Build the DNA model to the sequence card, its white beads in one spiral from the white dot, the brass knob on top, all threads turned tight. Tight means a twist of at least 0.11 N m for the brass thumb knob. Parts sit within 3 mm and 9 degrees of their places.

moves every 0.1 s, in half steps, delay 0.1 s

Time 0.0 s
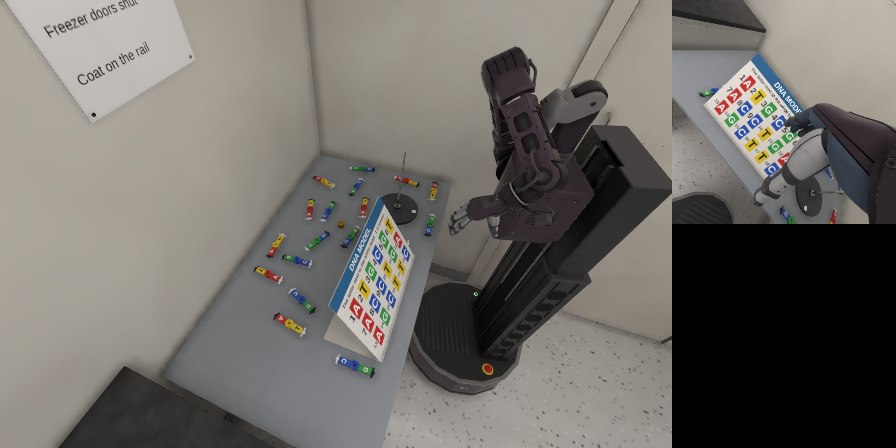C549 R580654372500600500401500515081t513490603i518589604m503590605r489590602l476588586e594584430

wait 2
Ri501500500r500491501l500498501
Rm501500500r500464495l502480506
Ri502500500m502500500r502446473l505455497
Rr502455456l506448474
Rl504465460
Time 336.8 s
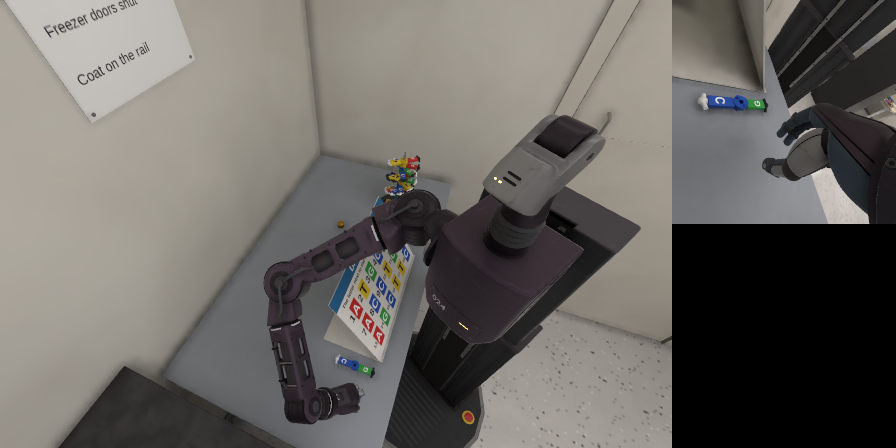C549 R497732296500600499593500537034t525523605i521571606m505566607r492533558l482533550e469650338

Rt520554463i501541478m498551482r491581526l485553532
Rt498545466i500520486m498532484r493581502l484567512
Ri500508493m499515489r499552485l486552492
Rt490512492i500504496m500507494r502518487l496526485
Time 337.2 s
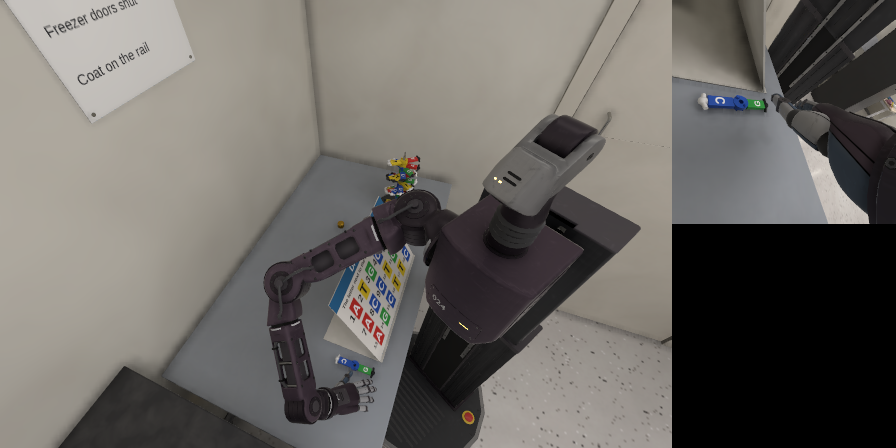C549 R497732296500600499593500537027t556580566i522616586m504622592r483611592l468587584e469650338

Rt493504499m500506494r502506494l500509492
R501498503500500504500t496501501l501504496
R498498508497500510500t497501500
R496498514494500518500r500501499l500501499
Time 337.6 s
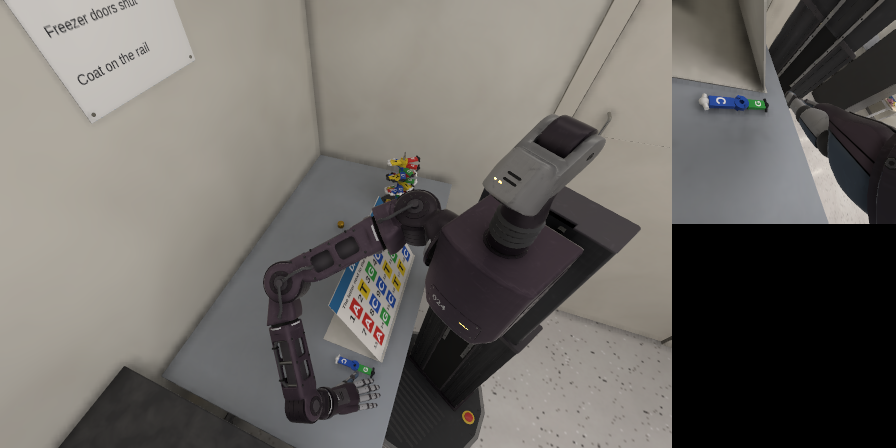C549 R496731296498600499593502537025t547587563i522620582m504628586r485621583l466603572e468650338

R496502519492500521500
R493506524490500525500
R491514527489500526500l500500499
R489518535489500526500l500501499
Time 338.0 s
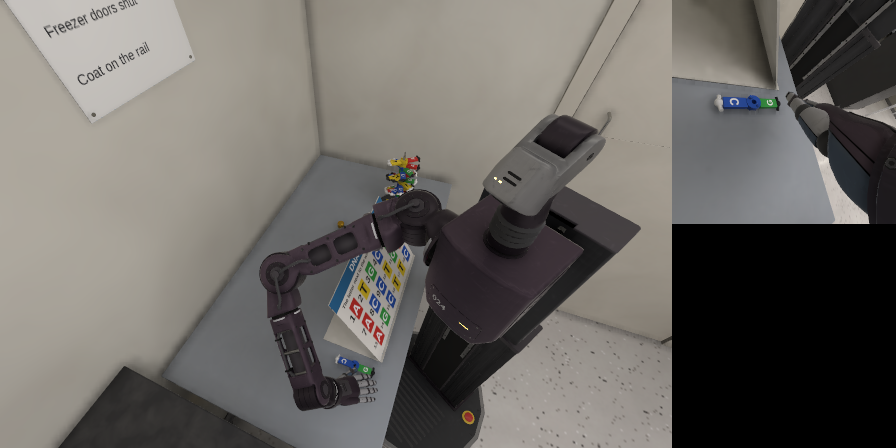C549 R494732300483598494591518536025t546587563i522620582m504628586r485622582l466603572e466647342

R486518545490500525500l500500499
R484518544492500518500l501500500
R488518532496500511500l500499501e497498521
R494516518
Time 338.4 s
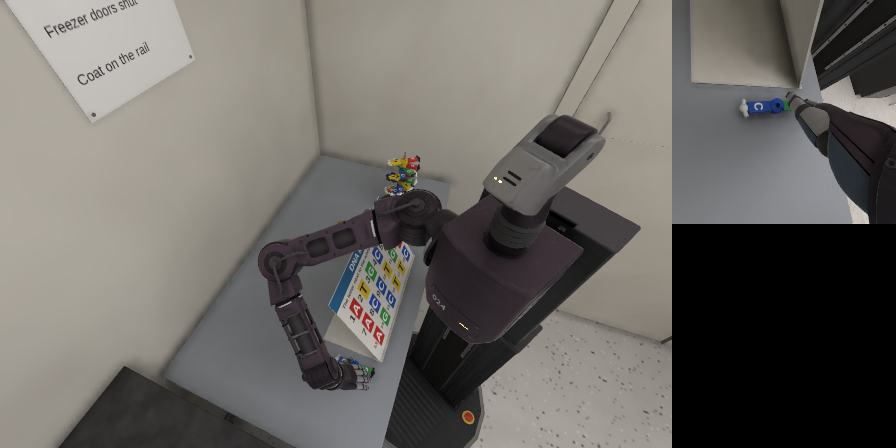C549 R491736308469594487588534534025t546587563i522620582m504628586r485622582l467603571e465645349

hold
hold
hold
R503504499
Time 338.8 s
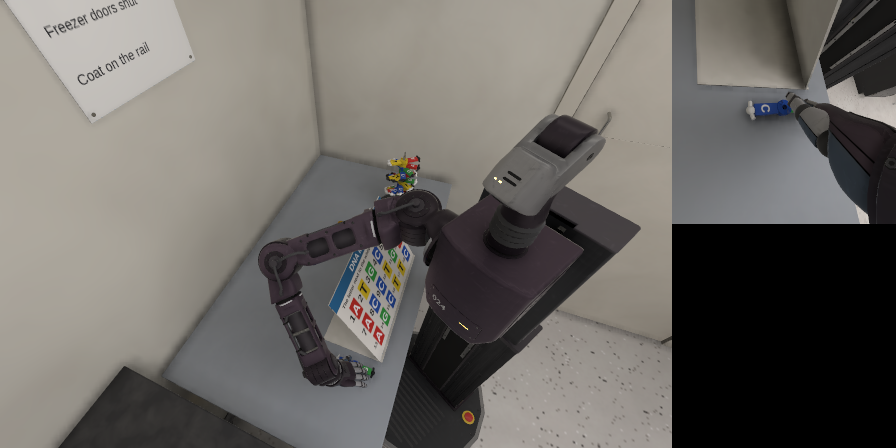C549 R490738310468594487587535535025t546587563i522620582m504628586r485622582l466603572e465646350

R503508499
R503512499
R503512499
hold
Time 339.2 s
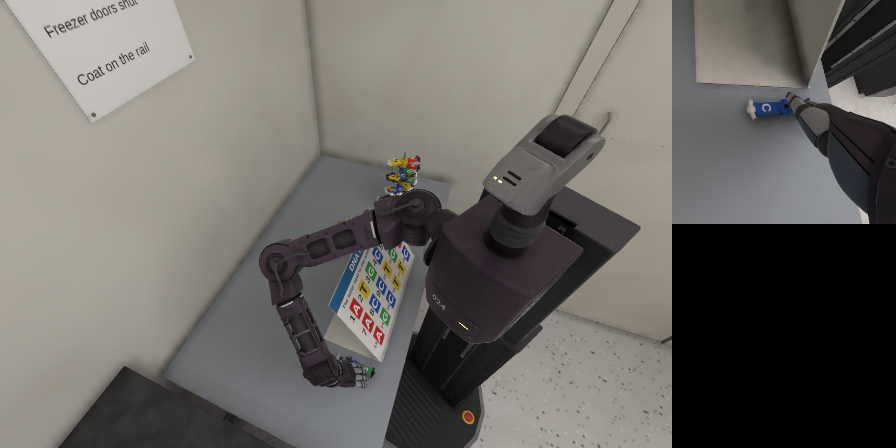C549 R490740310468594488587534534025t546587563i522620582m504628586r485622582l466603572e465647349

R504504498
R508504486501500498500
R513506473501500494500
R518510462505500487500
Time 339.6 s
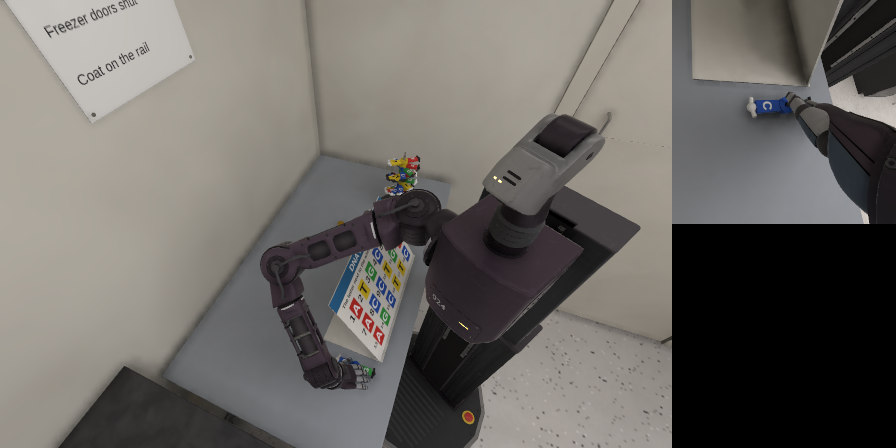C549 R491741307470595488588532535025t546587563i522620582m504629585r485622582l466603572e466649347

R517516459508500482500
R516518461509500477500
R514520469510500475500
R512520475510500475500
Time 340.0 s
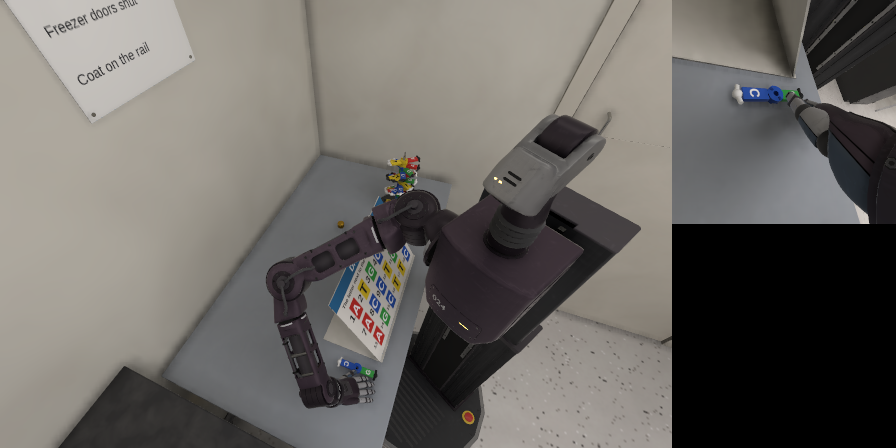C549 R494744301482598493591519536025t546587563i522620582m504629586r485622582l466603572e469653341

R511518476509500477500
R509516480507500481500
R508510486506500485500
R506492494
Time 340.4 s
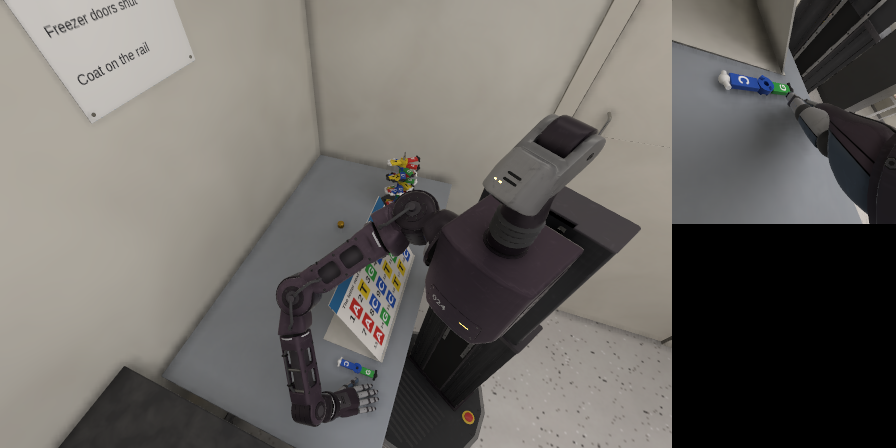C549 R497748297498600499593503537025t546587563i522620582m504629586r485622582l466603572e474660336

R504470498501500498500e487480502
R502448501e475462511
R502434501e471454514
R502432501e475456516
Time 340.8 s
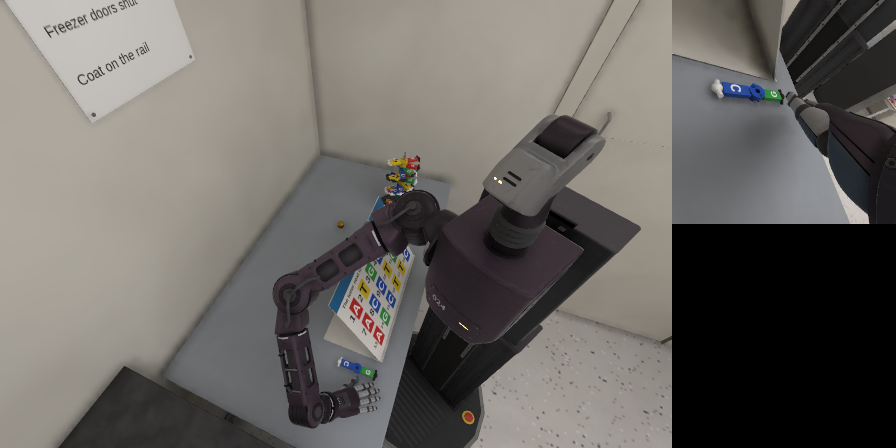C549 R497741296499600500593501537025t546587563i522620582m504629586r485622582l466603572e473657335

R503442499e481464512
R501464498
hold
hold
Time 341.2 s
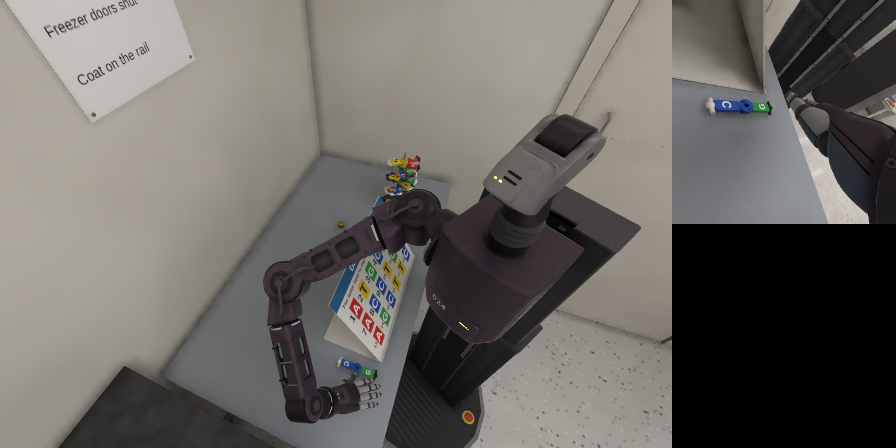C549 R497731296499600500593501537025t546587563i522620582m504629586r485622582l466603572e469650338

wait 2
Rt501500500
Rt509493504i500496504m500498502r500499501
Rt519472517i499487512m501489509r500482513l501493506
Rt512447532i498477518m501477516r503439516l505467516
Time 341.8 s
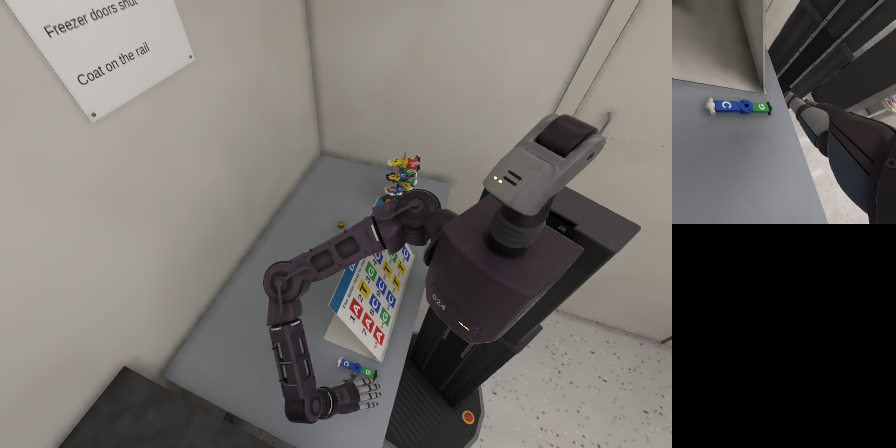C549 R497731296500600500593500537028t555580567i522616586m504626588r485618585l466602573e469650338

Rt484427538i498478516m502467516r506417488l513437502
R503498499t452425527m501474511r506433463l514438476
Rt456449512i499488506m501482505r504469457l506462466
Rt469472500l505488475
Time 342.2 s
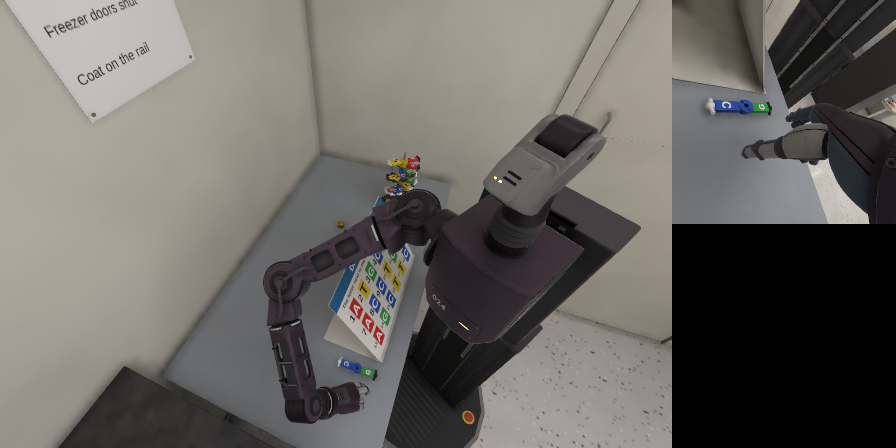C549 R497731296500600500593500537076t534507606i520595602m505595604r491536570l477536569e469650338

Rr500499492
Rt493495499m500499500l502500496
hold
hold
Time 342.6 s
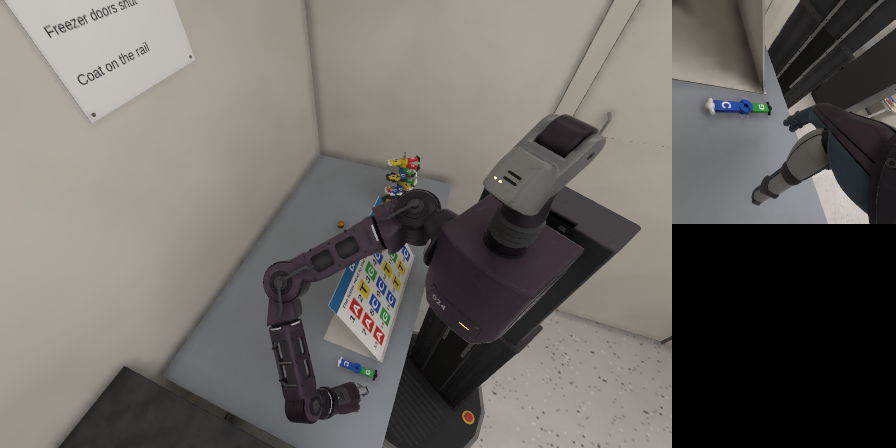C549 R497731296500600500593500537081t514489603i520589604m506589605r492534556l482532552e468650338

Rt509506502i500504498m500502500
Rt536527500i501514493m499509498r500499508l500500502
Rt551553486i502521487m499518495r498516537l498503520
Rt540573469i502524483m498529488r494557543l491527536
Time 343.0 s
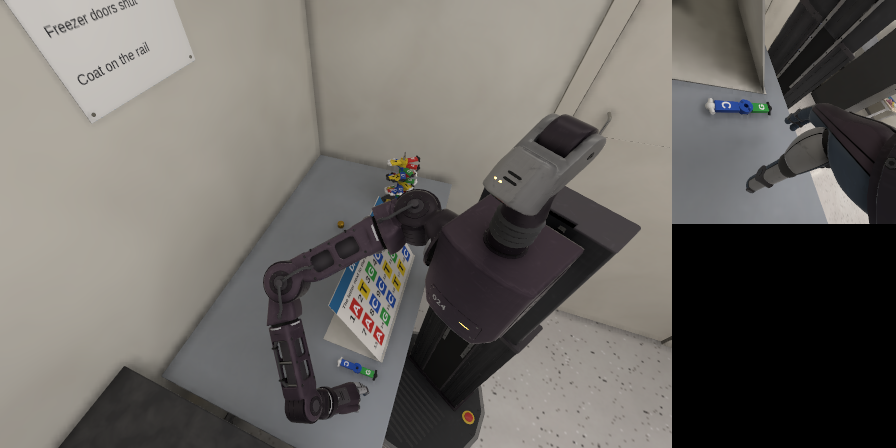C549 R497731296500600500593500537081t534502605i520597601m505595605r492532560l482532552e468650338

Rt504576460m499527486r494584520l486564524
Rt485552470m499517489r496572495l487567502
Ri500504496m500509492l489545486
Ri500503497m500506494r500511492l497516488
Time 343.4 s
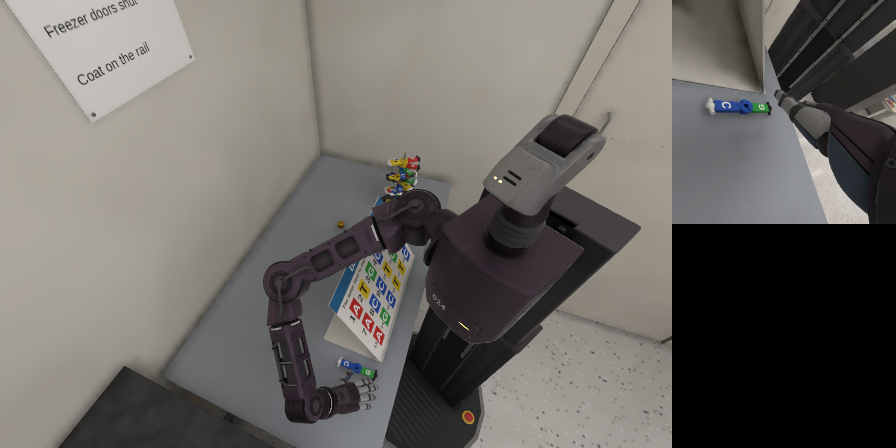C549 R497731296500600500593500537026t555582564i522617586m504624591r486613590l469594580e468650338

R502500501t494503499i500502497r500506494l498505495
R487500506500502500500l499502498
R470502515499506502500
R452502523498510503500i500499500
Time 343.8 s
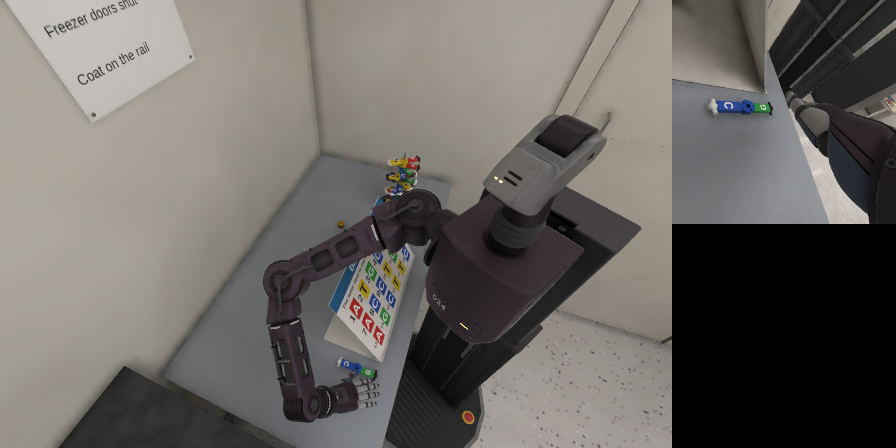C549 R495731297500600500593500536024t547587563i522618585m504629586r486621583l466603572e468650339

R439504530500512504500i501503496
R434502531500512504500
R437502529500512504500e492490530
R437502529497512505500e491490527
